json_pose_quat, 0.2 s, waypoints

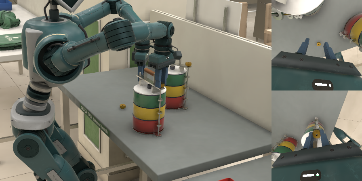R 429 -197 1045, 0 1 -100, -75 -66 0, 24. L 402 99 971, 0 0 -100, -33 -94 0, 50. Base. Camera 101 -1680 1584, 14 92 -35, 99 -14 3
{"right": {"position": [0.429, -0.197, 1.045], "rotation": [0.003, -0.911, 0.413, 0.003], "gripper": 0.024}, "left": {"position": [0.402, 0.099, 0.971], "rotation": [0.002, 0.986, -0.169, 0.000], "gripper": 0.050}, "base": [0.000, 0.000, 0.000]}

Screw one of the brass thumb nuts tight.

{"right": {"position": [0.429, -0.198, 1.045], "rotation": [-0.001, -0.785, 0.619, 0.004], "gripper": 0.000}, "left": {"position": [0.403, 0.099, 0.971]}}
